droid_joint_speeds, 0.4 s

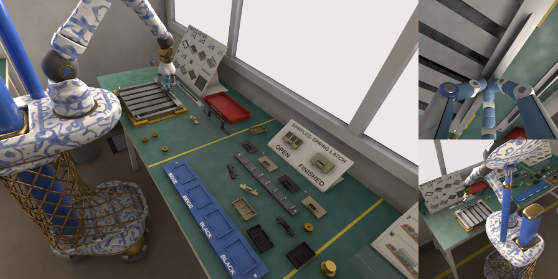R joints -15 39 2 105 0 37 16, 500 134 55, -1 1 -100, 100 2 -1, 0, tips 0 -11 145, 6 3 144, -4 3 145. Torso joints 592. Base. Camera 88 -918 677, 42 63 -66, 86 -51 6

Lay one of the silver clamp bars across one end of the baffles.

[0.00, 0.04, 0.00, 0.01, 0.00, -0.05, 0.00, 0.90, 0.000, 0.000, 0.000, 0.000, 0.000, 0.000, 0.000, 0.000, 0.000, 0.000, 0.000, 0.000, 0.000]
